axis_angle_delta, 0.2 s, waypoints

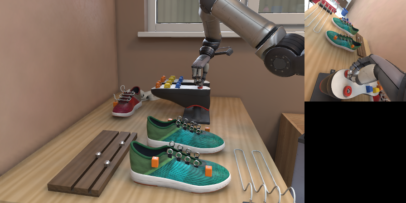R -2 -508 176, 0 1 -100, 100 1 0, 11, tips 13 28 105, 21 52 105, 5 51 106, -8 36 47. Base. Camera 855 112 382, -66 -70 -27, -73 68 0

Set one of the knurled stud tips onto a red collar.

position: 0.0 0.1 -0.2; rotation: -0.01 -1.00 0.00 0.1; gripper: 0.0; thumb: 0.1 1.2 -0.4; index: -0.1 -0.5 -0.2; middle: 0.0 -0.7 -0.3; ring: 0.0 -0.1 0.1
base: 0.0 0.0 0.0
